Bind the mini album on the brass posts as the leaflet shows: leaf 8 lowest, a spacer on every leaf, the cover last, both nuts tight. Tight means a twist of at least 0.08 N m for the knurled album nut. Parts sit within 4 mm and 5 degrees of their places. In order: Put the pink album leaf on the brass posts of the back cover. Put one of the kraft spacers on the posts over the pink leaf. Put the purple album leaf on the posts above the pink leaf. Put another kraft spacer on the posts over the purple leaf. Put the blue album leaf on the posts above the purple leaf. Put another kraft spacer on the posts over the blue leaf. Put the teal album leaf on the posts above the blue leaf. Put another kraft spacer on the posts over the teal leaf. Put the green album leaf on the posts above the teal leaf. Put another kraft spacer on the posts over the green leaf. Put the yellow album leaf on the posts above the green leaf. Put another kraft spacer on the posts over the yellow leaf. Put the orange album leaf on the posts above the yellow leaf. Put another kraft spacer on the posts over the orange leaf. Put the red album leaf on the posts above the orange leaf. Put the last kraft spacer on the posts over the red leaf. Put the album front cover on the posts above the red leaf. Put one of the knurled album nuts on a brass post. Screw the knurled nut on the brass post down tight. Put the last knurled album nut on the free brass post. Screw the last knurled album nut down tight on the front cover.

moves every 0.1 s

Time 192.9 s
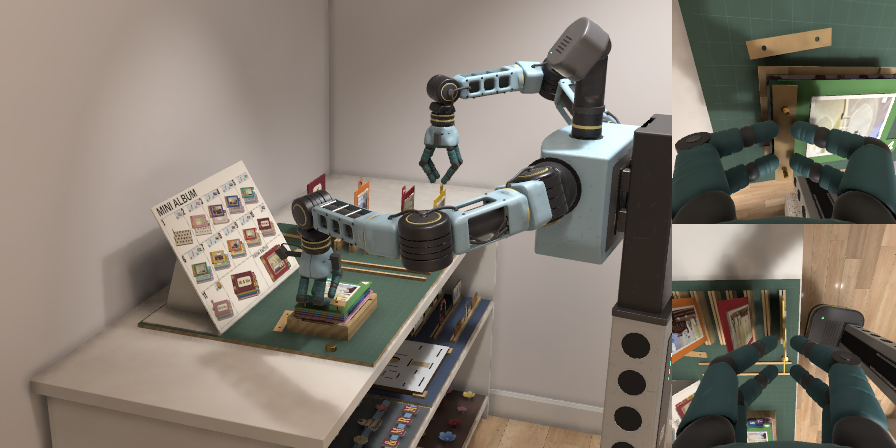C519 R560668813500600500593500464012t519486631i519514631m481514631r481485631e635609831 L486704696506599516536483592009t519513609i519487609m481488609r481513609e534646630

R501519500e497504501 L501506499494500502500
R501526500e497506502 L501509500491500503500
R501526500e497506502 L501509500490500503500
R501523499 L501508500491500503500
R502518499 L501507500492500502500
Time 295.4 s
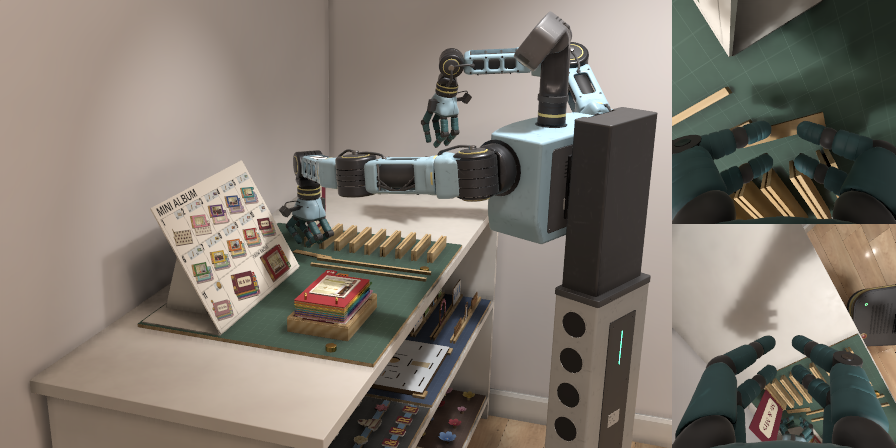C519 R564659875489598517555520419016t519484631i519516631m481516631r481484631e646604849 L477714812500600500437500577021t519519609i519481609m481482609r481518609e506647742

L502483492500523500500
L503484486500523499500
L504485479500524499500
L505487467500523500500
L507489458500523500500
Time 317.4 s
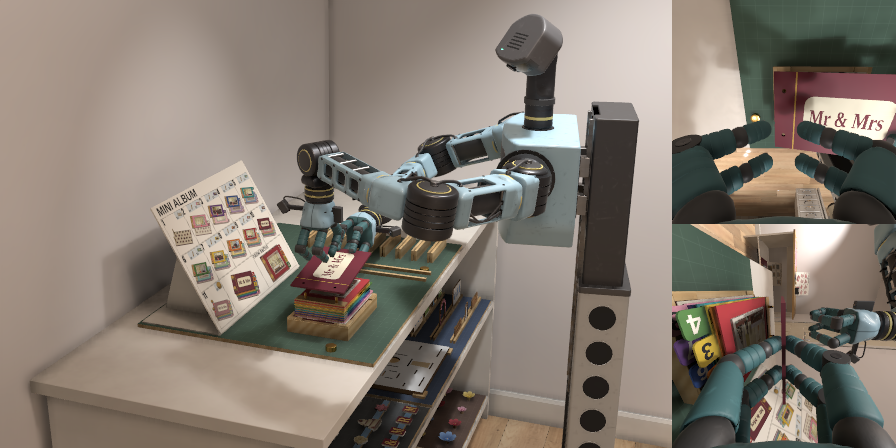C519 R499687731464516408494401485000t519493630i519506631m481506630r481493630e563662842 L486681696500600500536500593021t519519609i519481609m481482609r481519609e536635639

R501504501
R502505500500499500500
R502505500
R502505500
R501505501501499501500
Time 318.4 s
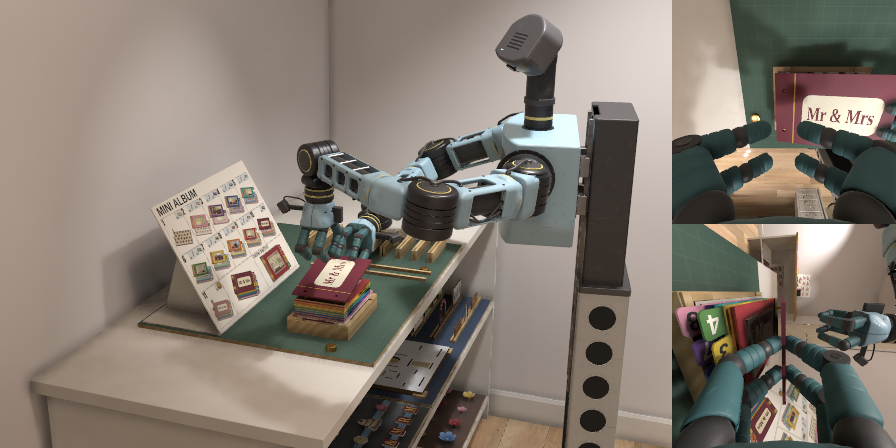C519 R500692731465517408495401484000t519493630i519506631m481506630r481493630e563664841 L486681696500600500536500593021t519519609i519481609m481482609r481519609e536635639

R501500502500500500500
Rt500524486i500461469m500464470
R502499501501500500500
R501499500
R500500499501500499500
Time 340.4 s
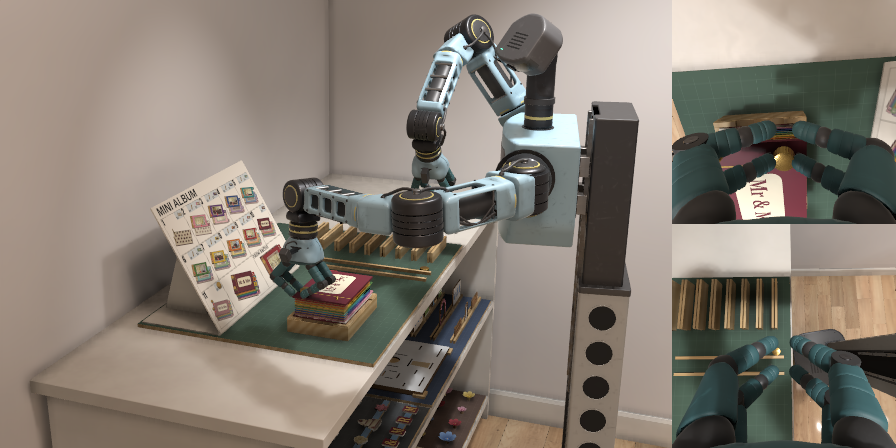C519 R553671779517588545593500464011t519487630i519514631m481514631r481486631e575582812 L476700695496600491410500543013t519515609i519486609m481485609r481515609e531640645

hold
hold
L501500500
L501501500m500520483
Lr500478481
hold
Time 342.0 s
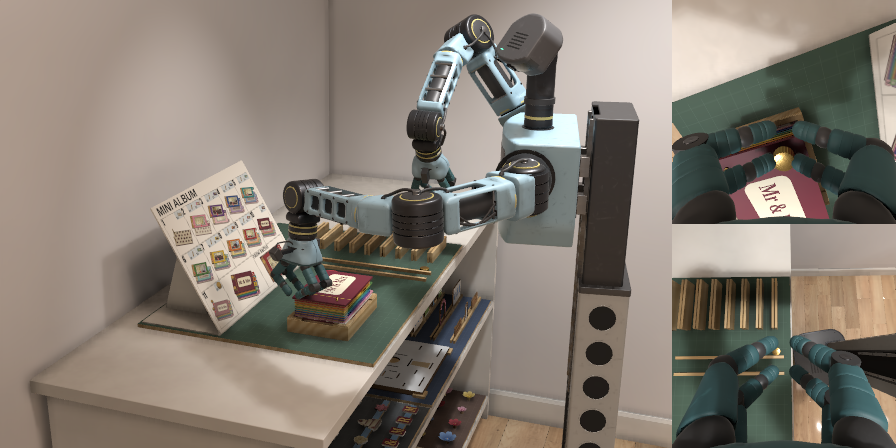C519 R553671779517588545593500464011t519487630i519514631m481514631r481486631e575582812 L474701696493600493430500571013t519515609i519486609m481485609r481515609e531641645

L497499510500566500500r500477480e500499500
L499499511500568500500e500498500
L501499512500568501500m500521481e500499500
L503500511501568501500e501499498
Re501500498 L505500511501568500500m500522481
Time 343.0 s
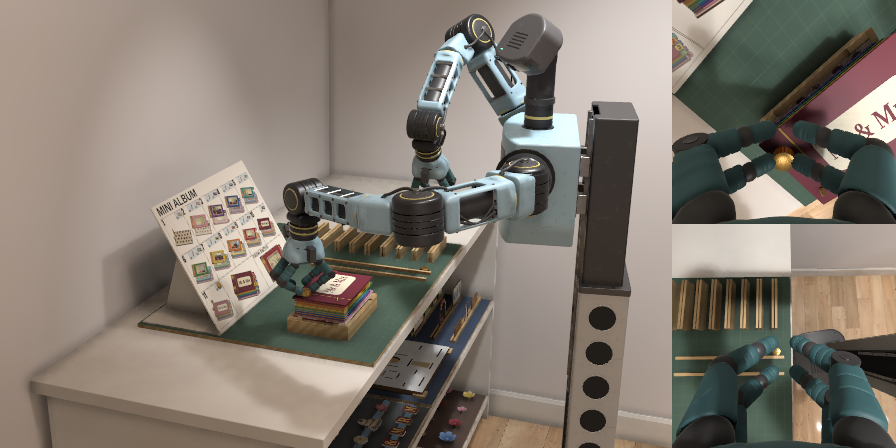C519 R553671779517588545593500464011t519487630i519514631m481514631r481486631e575581811 L476701704497600509593500536013t519515609i519486609m481485609r481515609e532640644

L512501501500568500500
L512501499500563500500
L510501498500554500500
L507501498500539499500
L505500499500522499500m500523480
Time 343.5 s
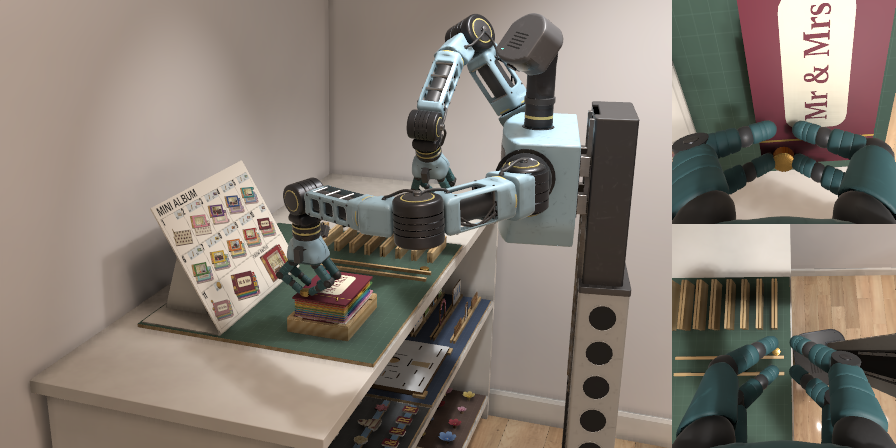C519 R553671779517588545593500464011t519487630i519514631m481514631r481486631e575581811 L480701703504600508588500452013t519515609i519486609m481485609r481515609e532641644

hold
L502500500500502500500
Lm500523479
hold
hold
Lt500505500i500495500m500519481r500481480
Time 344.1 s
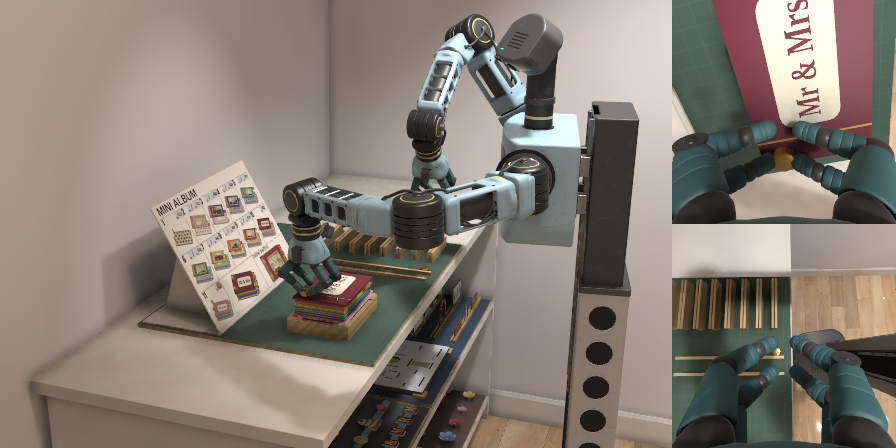C519 R553671779517588545593500464011t519487630i519514631m481514631r481486631e575581811 L481701703505600508583500445013t519515609i519485609m481485609r481515609e532641644

Lt500509500i500490500m500514483r500486483
Lm500513484r500487483
Lm500512485r500489485
Lm500511487r500490487
Lm500510490r500491489
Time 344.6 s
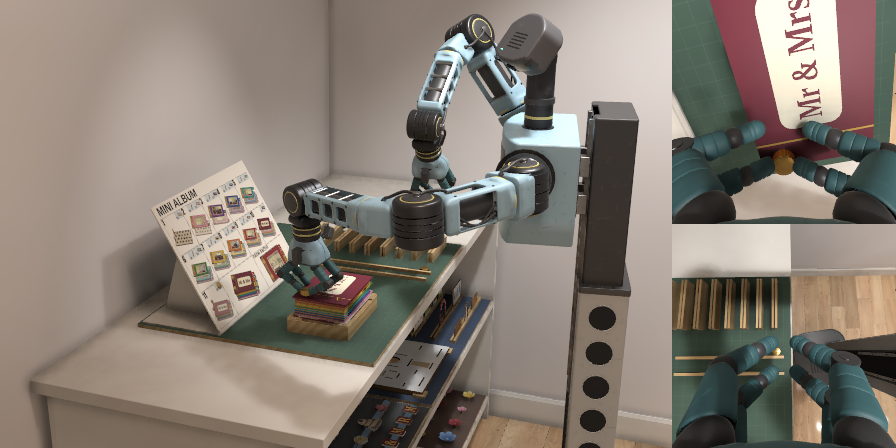C519 R553671779517588545593500464011t519487630i519514631m481514631r481486631e575581811 L481702703505600508584500445032t519524609i519476609m481484604r481516605e532641644

Lm500508492r500492491
L501497500m500507494r500493493
L501495500m500506495r500494494
L501492500m500505497r500495496
L501490500500499500500m500503498r500496497
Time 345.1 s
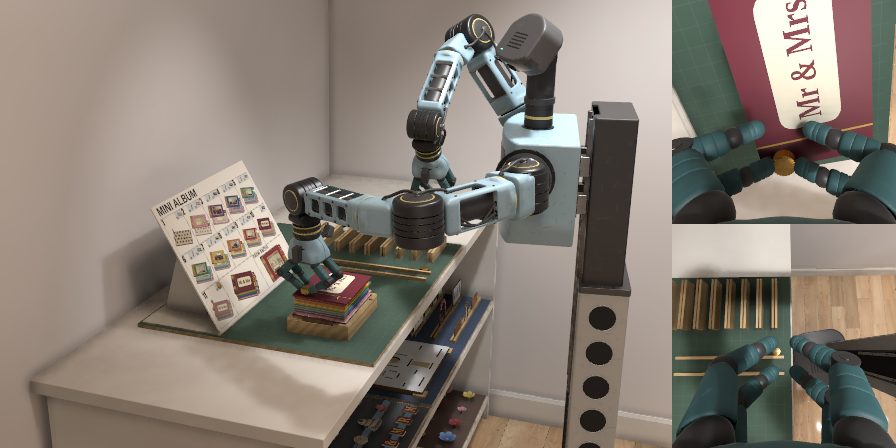C519 R553670779517588545593500464011t519487630i519514631m481514631r481486631e575581811 L481700703505600508584500445032t519524609i519476609m481484604r481517604e532641644

L499489500499490500500m500502499r500497498
L497489500499479501500m500501500r500498499
L495491499498465501500m500500501r500499500
L494495498497454501500m500498502r500501501e499494500
L495499496496448500500m500493504r500506504
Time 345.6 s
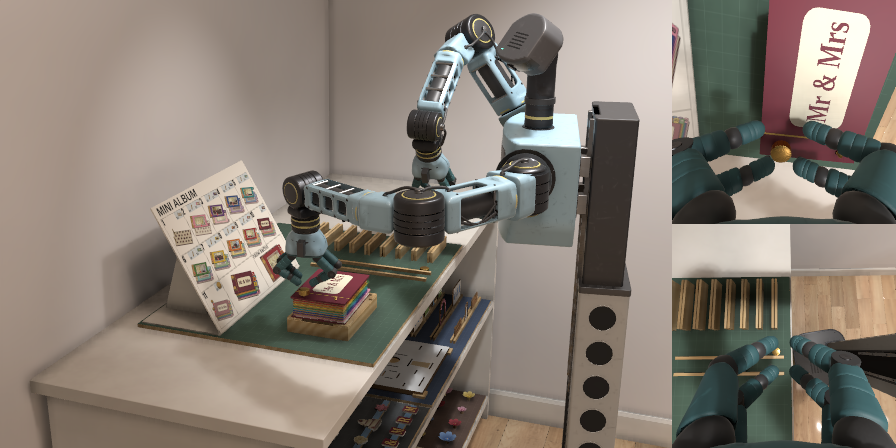C519 R553671779517588545593500464011t519487630i519514631m481514631r481486631e575581811 L479697702501600507599500485032t519524609i519476609m481483606r481517605e532640644

L496500495496445500500m500493504r500507505
L499500494496444500500m500494503r500506504
L501500494496444499500r500504502
L503500495496445499500
L504500496497445498500
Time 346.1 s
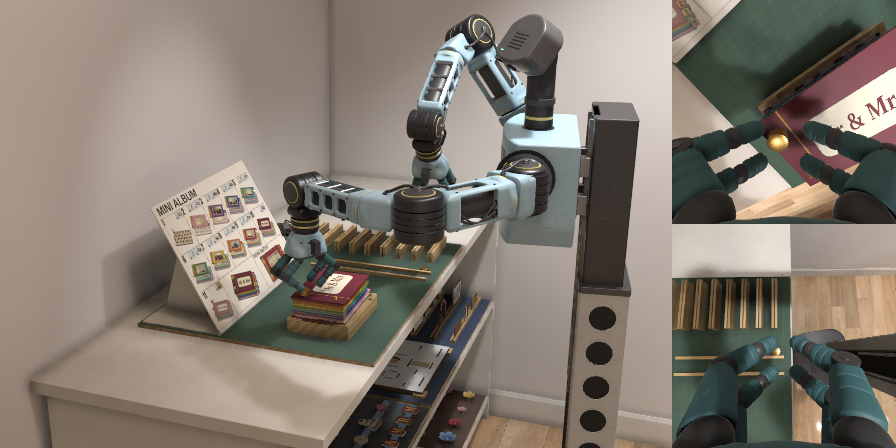C519 R553670779517588545593500464011t519487630i519514631m481514631r481486631e576582811 L478698699500600501578500562032t519524609i519476609m481476609r481524609e532639644

L506499497497445497500
L507499498498444497500
L507499500498444497500e499499501
L508499502499444497500e498497500
L507499505500445496500
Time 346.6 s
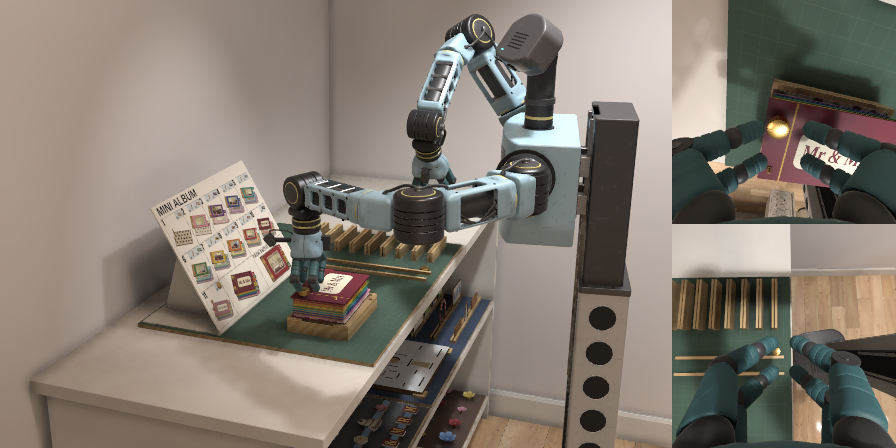C519 R553670779517588545593500464011t519487630i519514631m481514631r481486631e576581811 L480698699504600500507500600032t519524609i519476609m481476609r481524609e532639644

L507499507500445496500
L505499509501445496500
L504498510501444497500
L500498509501444498500
L498499508501444499500
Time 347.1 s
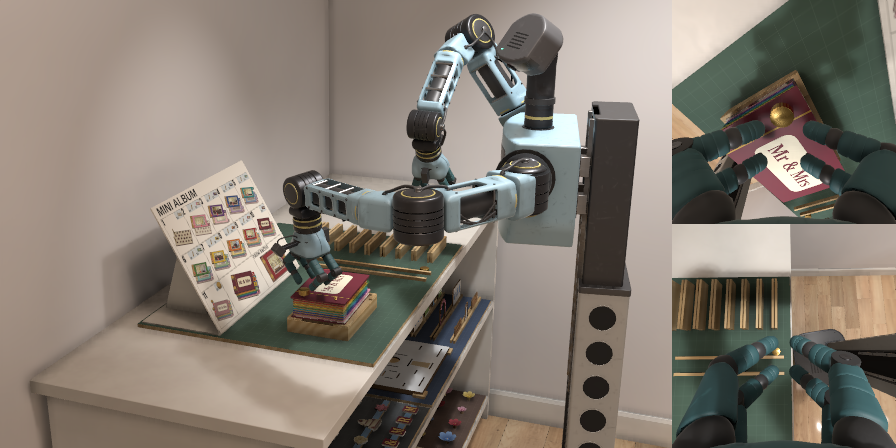C519 R553671779517588545593500464011t519487630i519514631m481514631r481486631e575581811 L482697702506600506431500573032t519524609i519476609m481476609r481524609e532639644

L495499506500445499500
L493499505500445500500e498497501
L492499504500445500500
L492499503500444500500
L492499501500444500500
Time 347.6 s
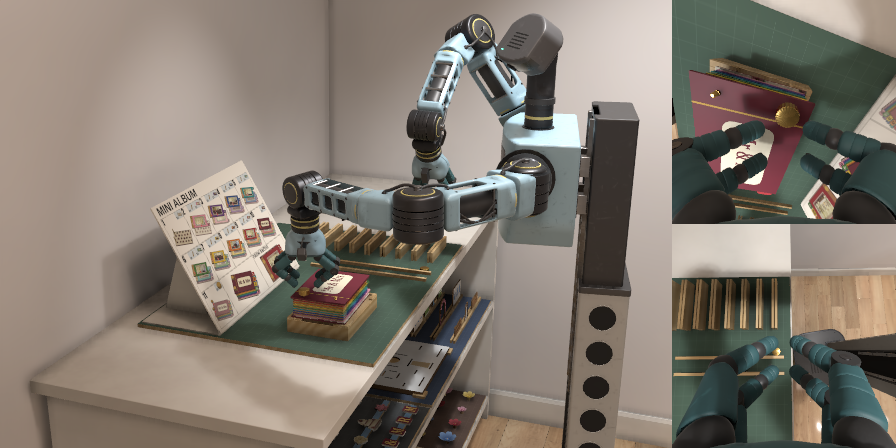C519 R553671779517588545593500464011t519487630i519514631m481514631r481486631e575581811 L478697704500600509400500499032t519524609i519476609m481476609r481524609e532639645

L492499499500444500500
L493499497500445500500
L493499496500445500500
L494501495500445500500
L495503494500444500500
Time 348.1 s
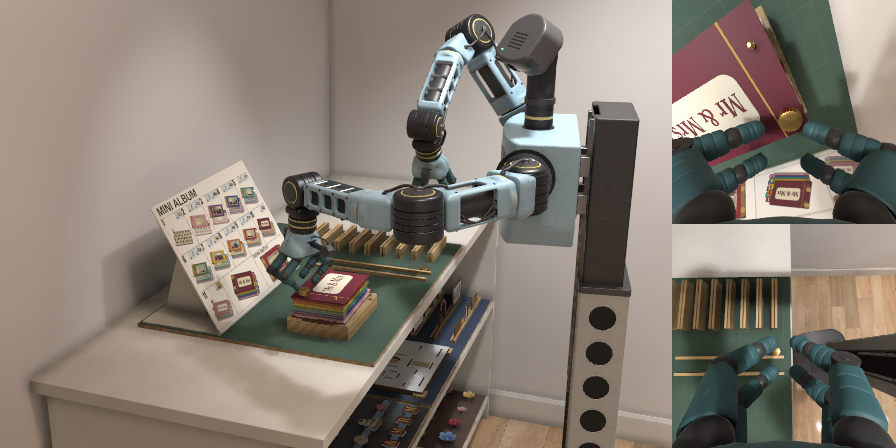C519 R553671779517588545593500464011t519487630i519514631m481514631r481486631e575581811 L474698702494600507433501426032t519524609i519476609m481476609r481524609e532639645

L496504493500444500500e498499501
L497505492499444501500e499498501
L499505492499445501500e499498502
L501506492499445500500
L502505493500451500500
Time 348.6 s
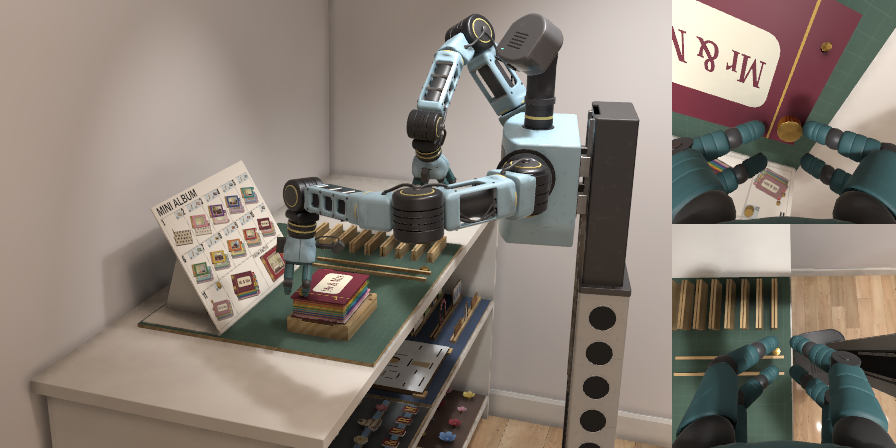C519 R553670779517588545593500464011t519487630i519514631m481514631r481486631e575581811 L473700699491600499509500400032t519524609i519476609m481476609r481524609e531638645

L502506494500459500500t500495500i500504500m500505500r500495500
L502504496500474500500i500510500
L502502498500487500500t500495500i500505500m500505500r500495500
Lt500500499i500505500m500505500r500495500
Lt500501500i500503500m500505500r500495500
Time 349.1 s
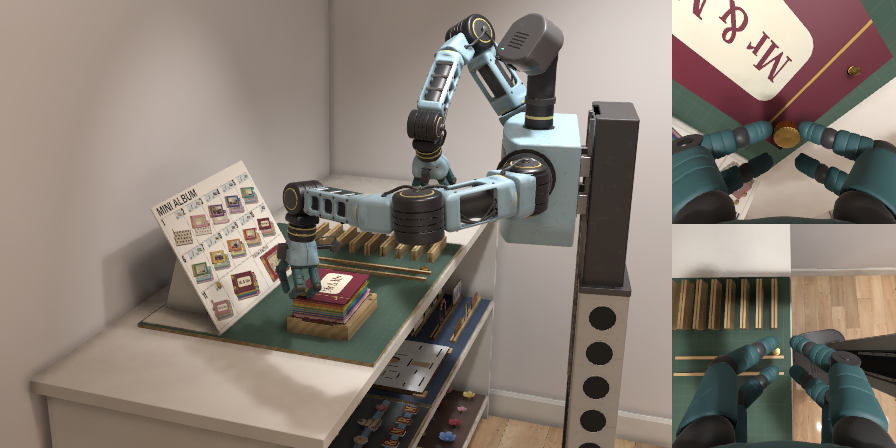C519 R553670779517588545593500464011t519487630i519514631m481514631r481486631e575581811 L473702697492600497538500408021t519520609i519483609m481482609r481518609e531639645

Lt500495497i500507496m500506496r500494496
Lt500489494i500513491m500512491r500488491
Lt500486490i500517485m500517485r500484485
Lt500491494i500512491m500510493r500490493
Lt500493497i500510494m500502501r500498501
Lt500496499i500505498m500496505r500504505
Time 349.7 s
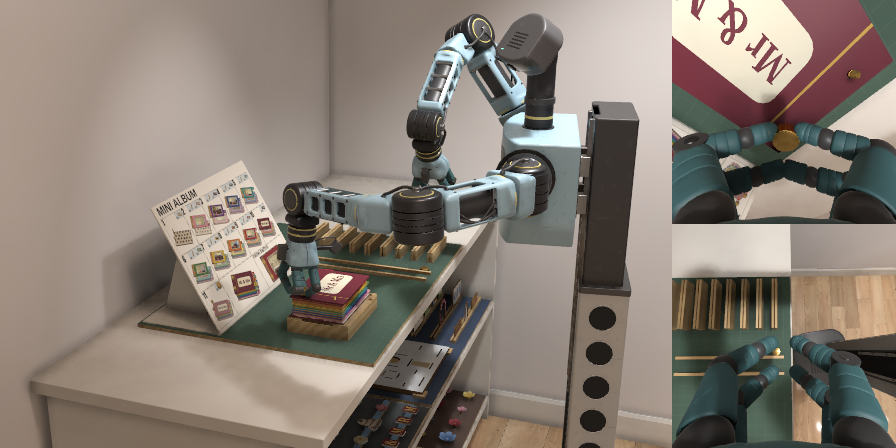C519 R553671779517588545593500464011t519487630i519514631m481514631r481486631e575581811 L473702697492600497538500407012t518515607i519487606m481494602r481506601e531639645

Lt500498500i500502500m500494505r500506505
Lt500498500i500502500m500494504r500506504
Lt500498500
Lt500499500i500502499m500496502r500503502
Lm500498501
Lt500498499i500503498
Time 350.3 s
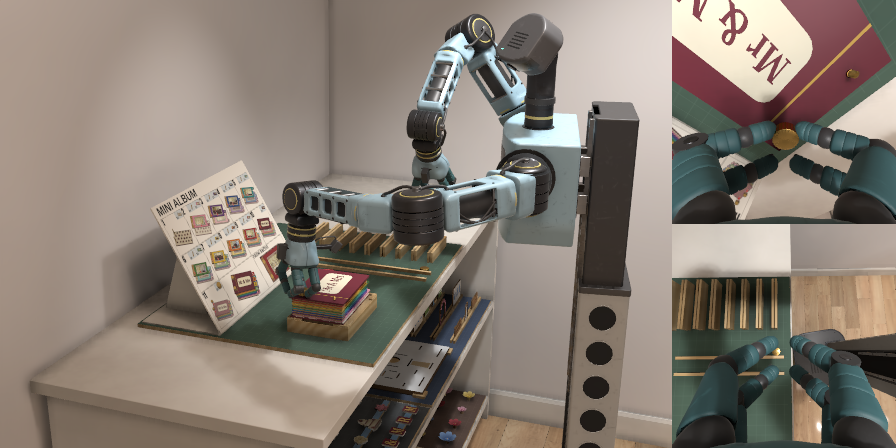C519 R553671779517588545593500464011t519487630i519514631m481514631r481486631e575581811 L473702697492600497538500407014t518516609i519486608m481487608r481513607e531639645

L501500502500506500500t500497498i500505497m500502499r500498499
L501500504500520500500t500496498i500506497m500503498r500497498
L501500507500537501500i500506497m500504498r500496498
L501499510500553501500t500496498i500506496
L502499512500564501500t500497499i500504498m500501500r500501500
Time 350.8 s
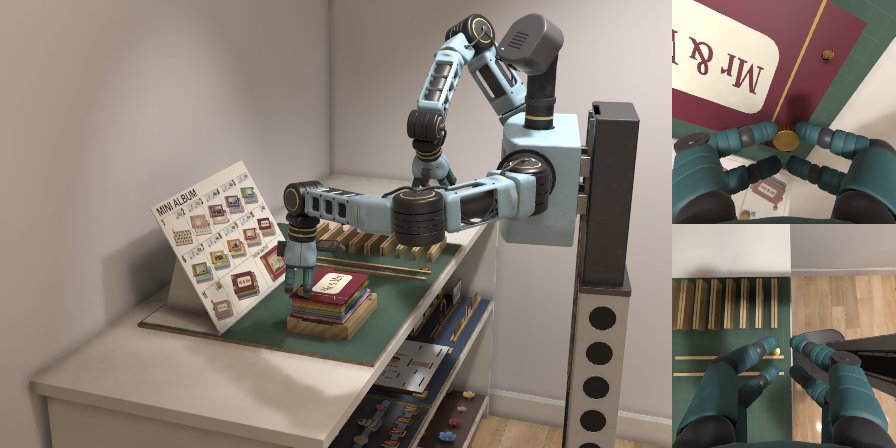C519 R553670779517588545593500464011t519487630i519514631m481514631r481486631e575581811 L473702699491600501493500400012t518516608i519487608m481490606r481510606e532640644

L504500512500570500500t500498499i500502498m500498501r500503501e499499501
L507500511500572500500i500502499e500498500
L509500509500573500500m500497501r500502501
L510499508500573501500t500497499i500503498m500499500r500499500
L512499506500573500500t500497499i500503498m500501499
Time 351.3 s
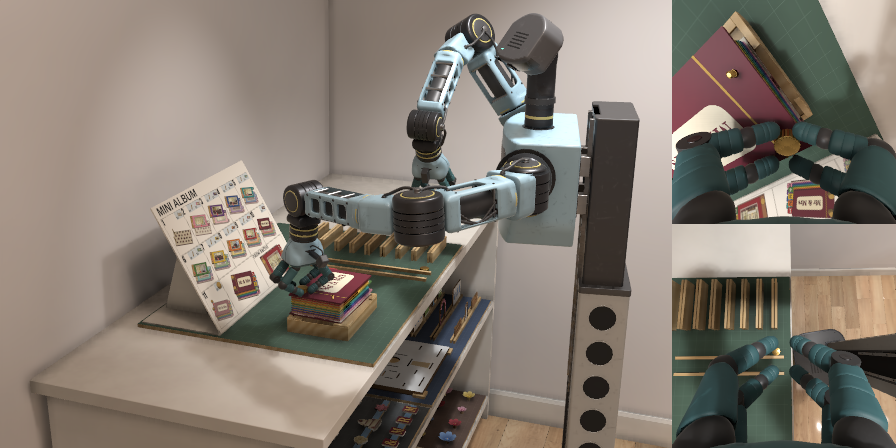C519 R553671779517588545593500464011t519487630i519514631m481514631r481486631e575581811 L476702703496600508409500458009t518514608i519489607m481488607r481512607e532640644

L512499503500573500500t500500501i500497502m500498502r500502502
L513499501500573500500t500500502
L512499501500564500500
L509499502500541500500
L501499503500490500500m500499501
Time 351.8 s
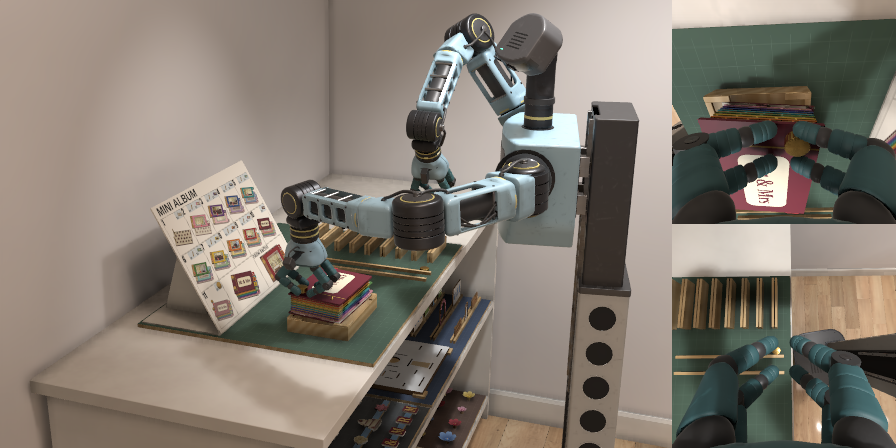C519 R553671779517588545593500464011t519487630i519514631m481514631r481486631e575581811 L479702701504600509409500541013t519515609i519486609m481486609r481514608e532640644

Lt500499501
hold
hold
hold
hold
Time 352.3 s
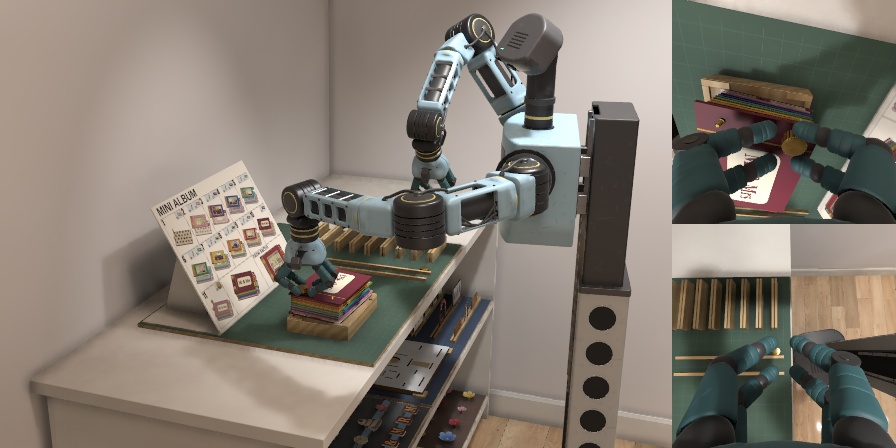C519 R553671779517588545593500464011t519487630i519514631m481514631r481486631e576581812 L478701702502600509402500521013t519515610i519486609m481486609r481514609e532641644

hold
Lt500499500
Lt500499499
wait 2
L502500502t500506500i500492500m500493500r500507501
L501499501t500508500
Lt500508500m500494500
L499499500t500507500i500495500m500495500r500505500
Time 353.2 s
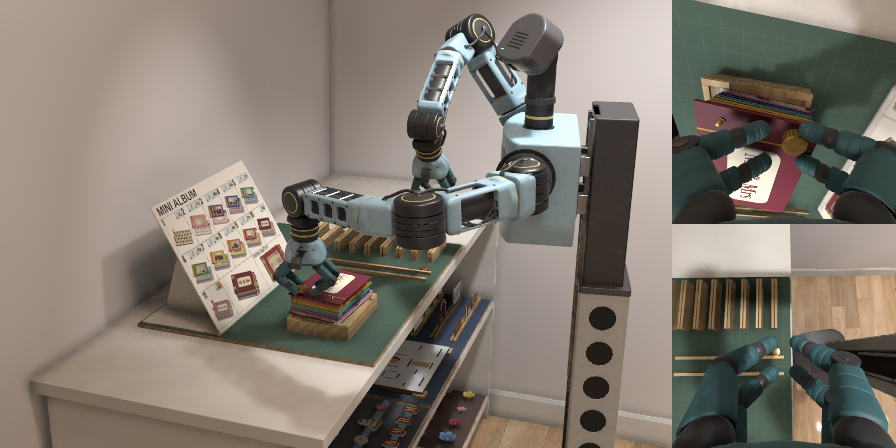C519 R553670779517588545593500464011t519487630i519514631m481514631r481486631e576581811 L479701702502600509402500521026t519522609i519479609m481480609r481520609e532641644

L499498499m500496500r500504500
L499495499t500501500
L500488500
L500481501t500499500
L501477502
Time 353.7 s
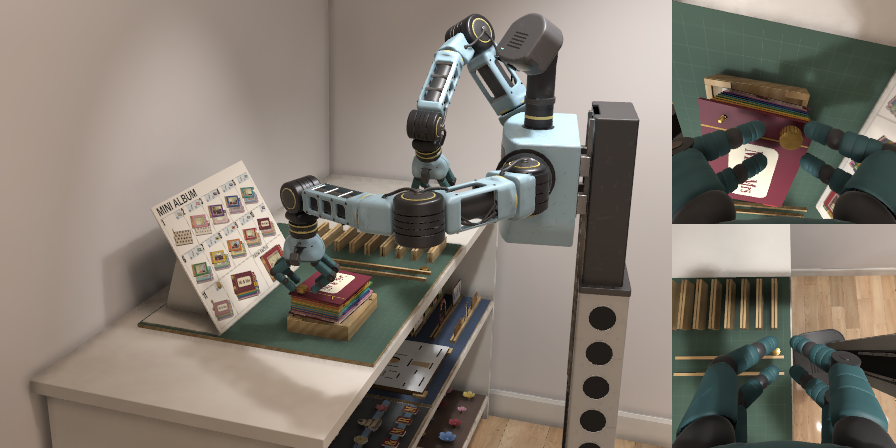C519 R553671779517588545593500464011t519487630i519514631m481514631r481486631e575581811 L478698702502600509402500521032t519524609i519476609m481476609r481524610e532640644

L501476501
L501477501
L501479500
L501486501
hold
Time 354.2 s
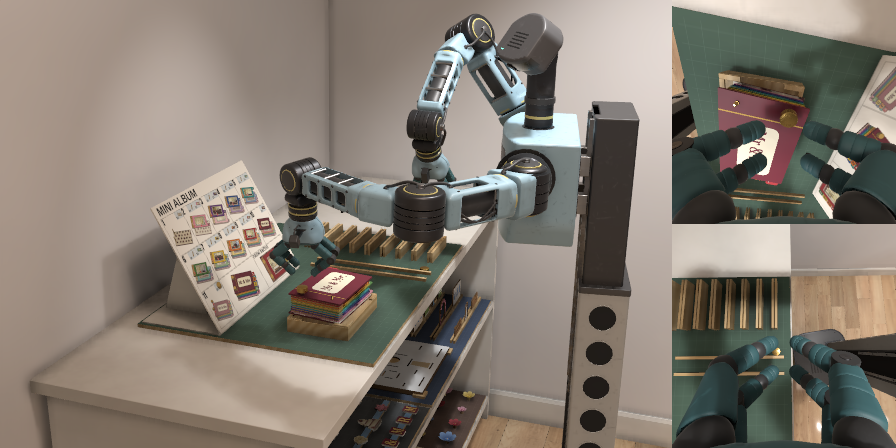C519 R553671779517588545593500464011t519487630i519514631m481514631r481486631e575581811 L478690702502600509402500521032t519524609i519476609m481476609r481524610e532637644

hold
hold
hold
L499500503499493500500
L497500505499486500500
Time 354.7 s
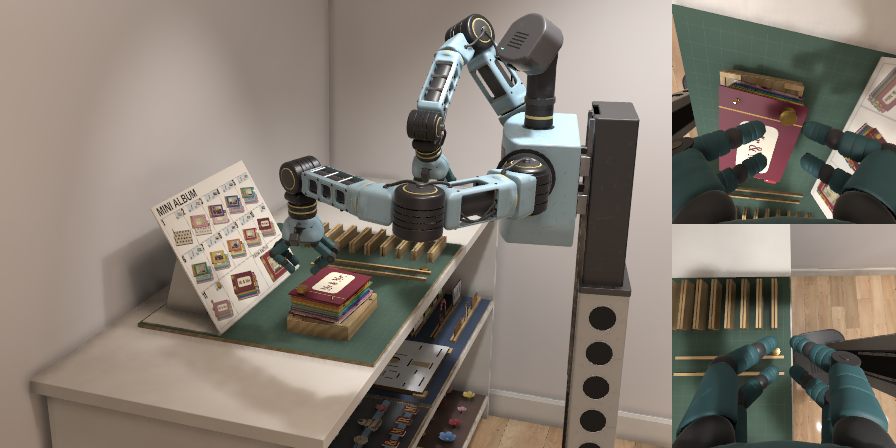C519 R553670779517588545593500464011t519487630i519514631m481514631r481486631e575581811 L477689703502600509401500517032t519524609i519476609m481476609r481524610e532637644

L496501507498481500500
L495501508498478499500
L495502509498477499500
L495502509499477499500e493496511
L495502509499477500500e494498509
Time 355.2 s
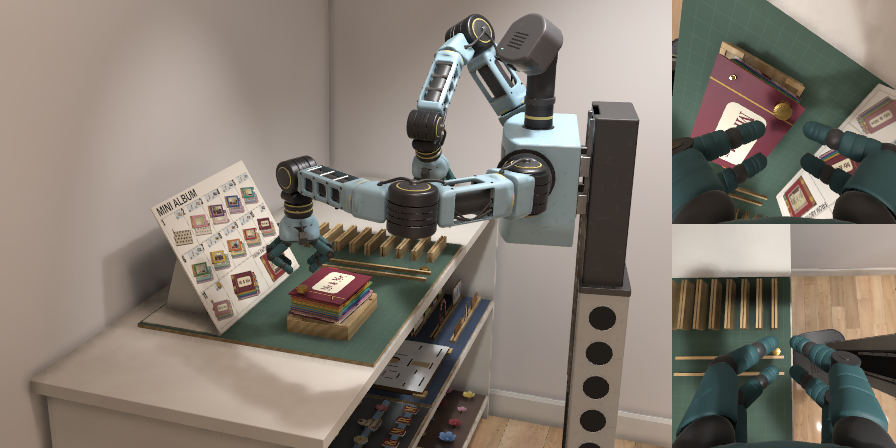C519 R553671779517588545593500464011t519487630i519514631m481514631r481486631e575581811 L475690706501600507401502484032t519524609i519476609m481476609r481524610e529637648

L494501508499477500500e494497510
L494501508498477500500
L494502508498477499500
L495501509498477499500
L495502509498477499500
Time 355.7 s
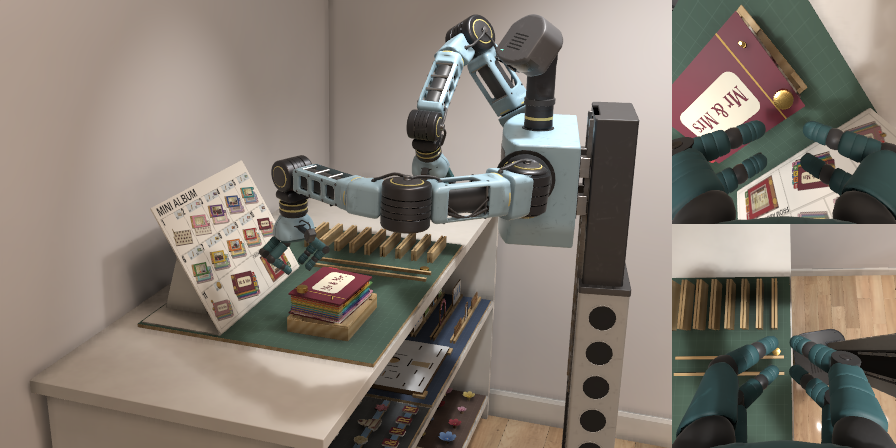C519 R553670779517588545593500464011t519487630i519514631m481514631r481486631e576582811 L472691709500600504412502452032t519524609i519476609m481476609r481524610e527636652

L495502509499478500500
L494502508499477500500
L495501508499477500500
L494501508498477499500
L495501509498478499500
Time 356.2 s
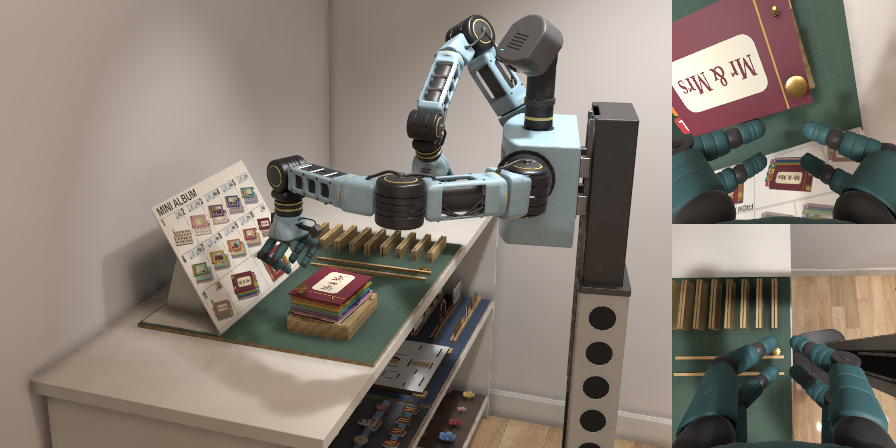C519 R553670779517588545593500464011t519487630i519514631m481514631r481486631e576582811 L469692712500600502434502425032t519524609i519476609m481476609r481524610e524636657

L494502509498477500500
L495503509498477500500
L495504508499478500500
L496510506499482500500
L498517504499486500500
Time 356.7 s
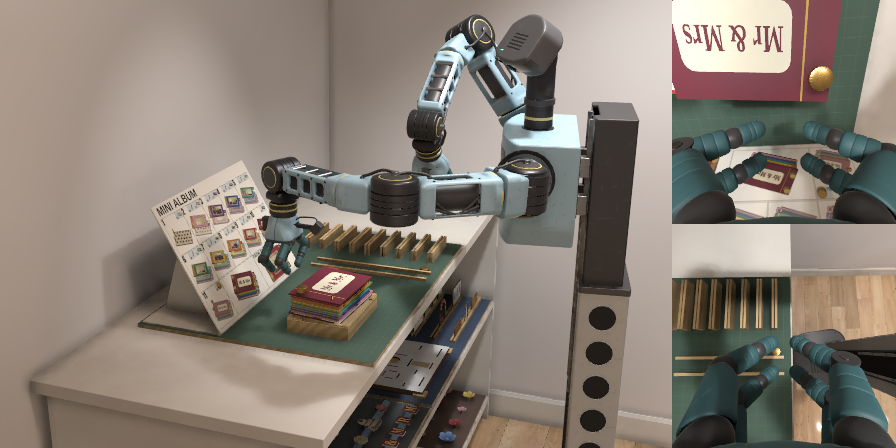C519 R553671779517588545593500464011t519487630i519514631m481514631r481486631e576582811 L466695715501600500460500408032t519524609i519476609m481476609r481524610e522637663

L500523502
L502525501
L502523501
L503520500
L502513500
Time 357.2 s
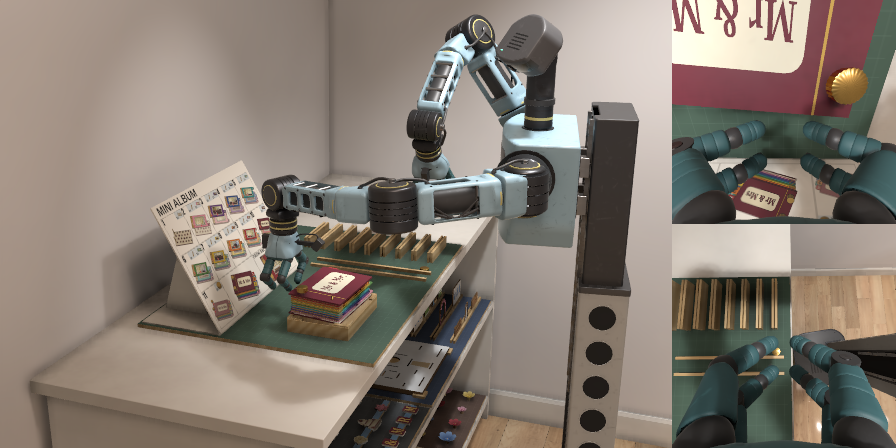C519 R553671779517588545593500464011t519487630i519514631m481514631r481486631e576582811 L466705716501600499465500406032t519524609i519476609m481476609r481524610e522641664

hold
hold
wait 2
L502499500
L503499500
L505499499
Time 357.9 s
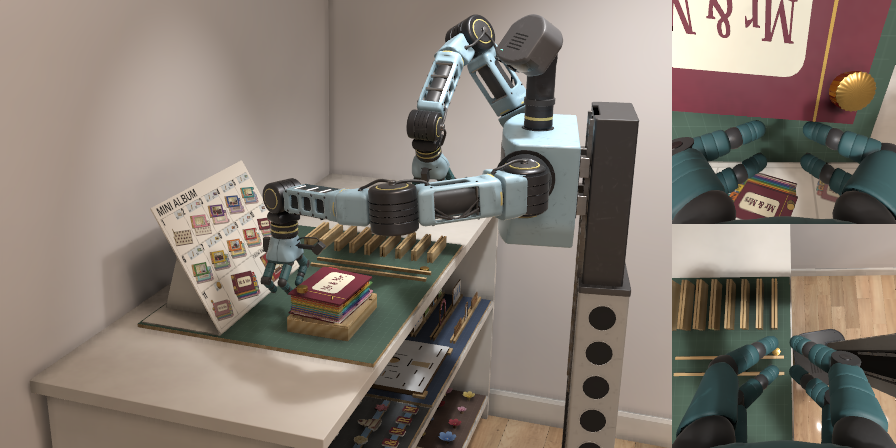C519 R553671779517588545593500464011t519487630i519514631m481514631r481486631e576582811 L467706715501600500464500407032t519524609i519476609m481476609r481524610e522642664

L505499499
L506499499
L506499499
L506499499
L506500498
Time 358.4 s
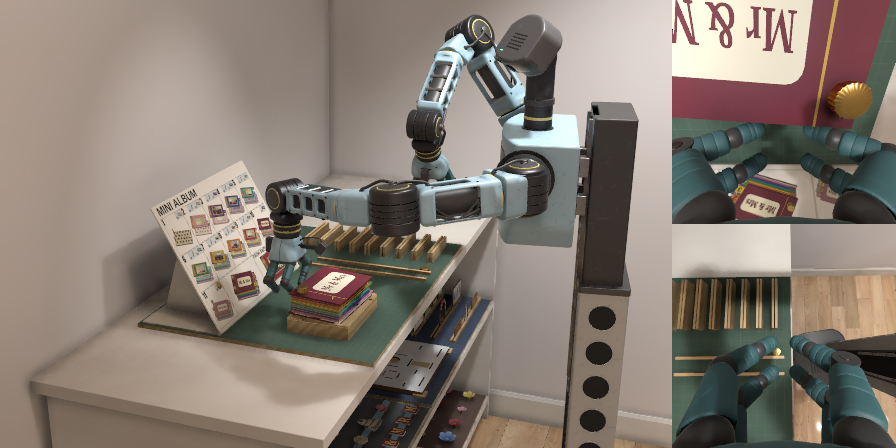C519 R553671779517588545593500464011t519487630i519514631m481514631r481486631e576582811 L468706715501600499464500407031t519524609i519476609m481476609r481524610e522641662

L501499500
hold
Lt500501501
hold
hold
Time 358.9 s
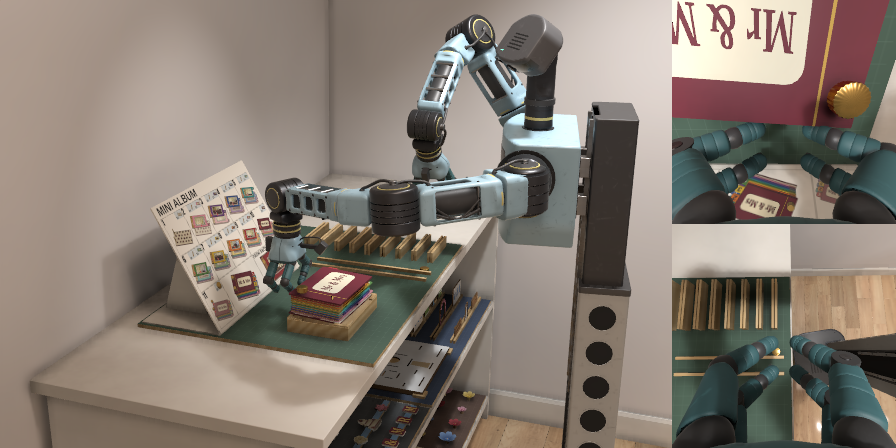C519 R553671779517588545593500464011t519487630i519514631m481514631r481486631e576582811 L468706715501600499464500407031t519523609i519476609m481476609r481524610e522641662

hold
L502500500
L503500499t500502501
hold
L504500498
L505500498
L505501497t500501500
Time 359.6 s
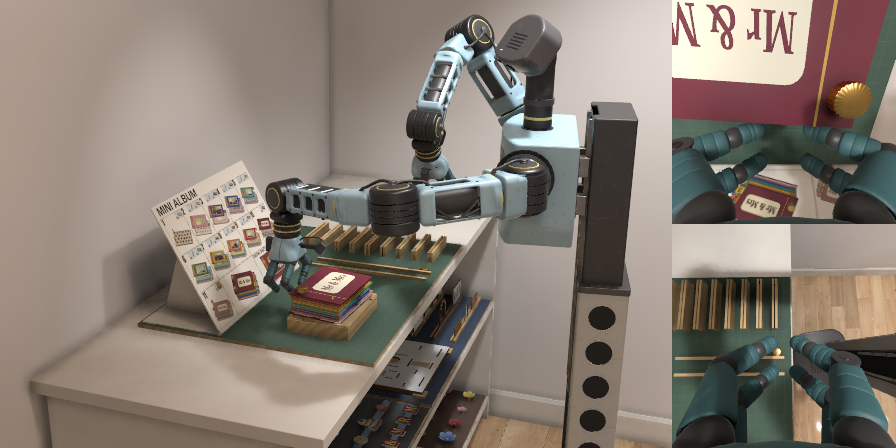C519 R553671780517588544593500464011t519487630i519514631m481514631r481486631e576582811 L468706715501600499464499407032t519524609i519476609m481476609r481524610e522641662

L506501497501499501500
L507500496
L502499499500499500500t500502501
L502500499500499500500
hold
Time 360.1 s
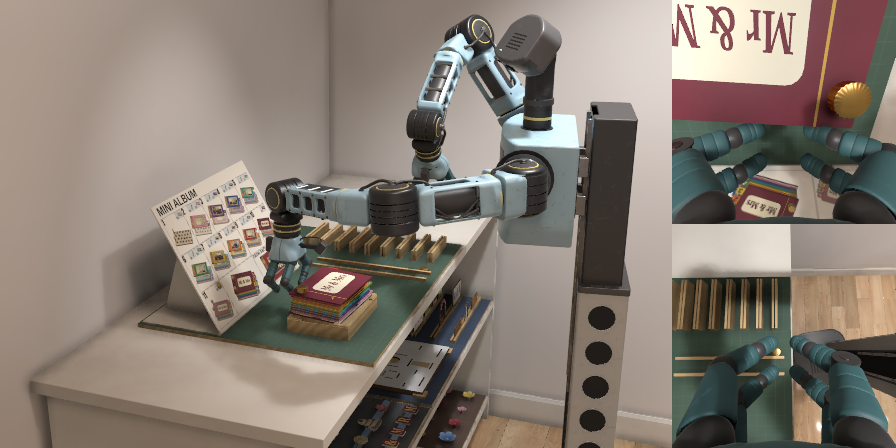C519 R553671780517588545593500464011t519487630i519514631m481514631r481486631e576582811 L468706715501600499463499407032t519524609i519476609m481476609r481524610e522641662

L502500499
hold
hold
hold
L503500498501499501500
hold
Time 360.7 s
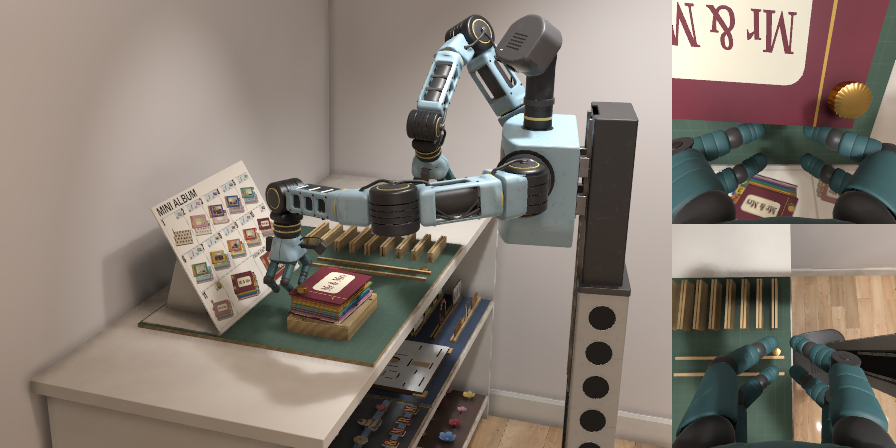C519 R553671780517588545593500464011t519487630i519514631m481514631r481486631e576582811 L468706715501600499464500407032t519524609i519476609m481476609r481524610e522641662

L504500497
L505500496501499501500
hold
L506501496
L507501495501498501500t500502502
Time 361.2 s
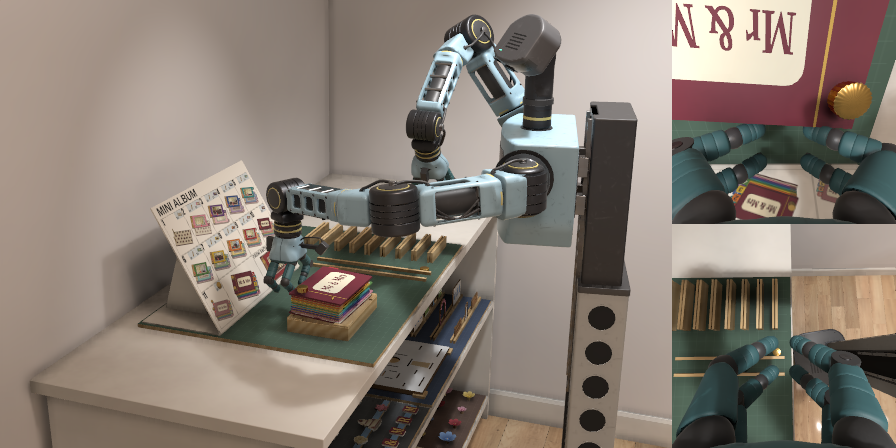C519 R553671780518588544593500464011t519487630i519514631m481514631r481486631e576582811 L468706715500600500463500407031t518524609i519476609m481476609r481524610e523641661

L507501495502498501500
L502499499500500500500
hold
L500499500
hold
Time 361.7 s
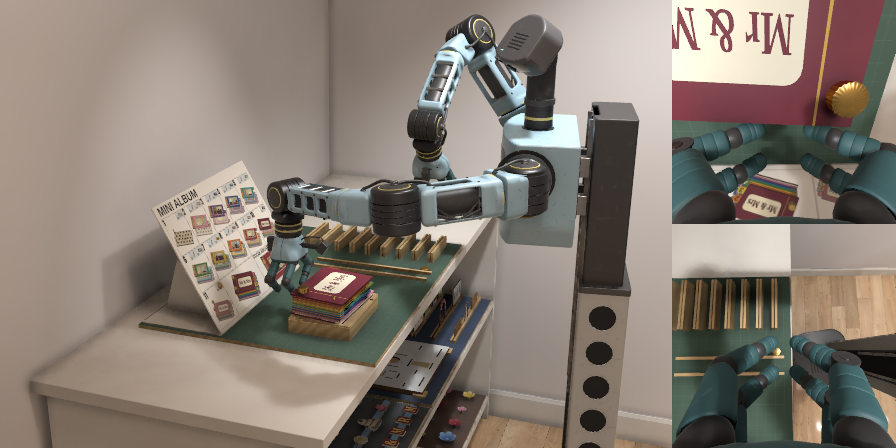C519 R553670779517588545593500464011t519487630i519514631m481514631r481486631e576582811 L469705715501600499463499407032t518524610i519476609m481476609r481524610e523641661

hold
hold
L499498501
L496494502t500501500
L496486502
L498478501t500499499
